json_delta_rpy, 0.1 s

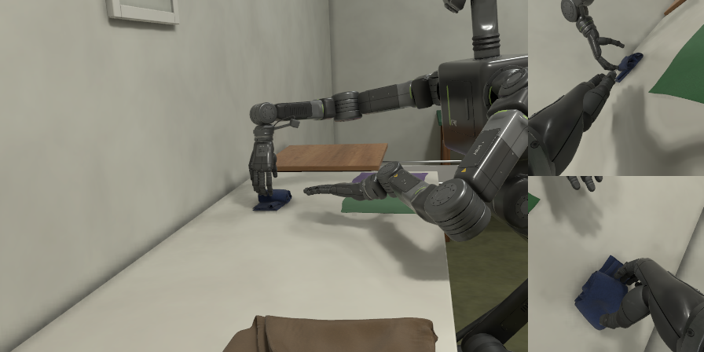R 576 -296 851, -16 -42 -89, 31 84 -45, 74, tips 15 2 125, 21 91 126, 4 92 125, -13 92 122, -27 90 109. L 420 -65 796, 41 -26 -87, -61 64 -48, 30, tips 55 -104 74, 26 -144 97, 4 -153 102, -18 -145 97, -40 -123 85. Base. Camera 670 1323 1227, -4 -98 -21, -100 6 -7

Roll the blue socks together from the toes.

{"right": {"position": {"x": -0.6, "y": -0.3, "z": 5.0}, "rotation": {"roll": 2.6, "pitch": -1.1, "yaw": -0.2}}}
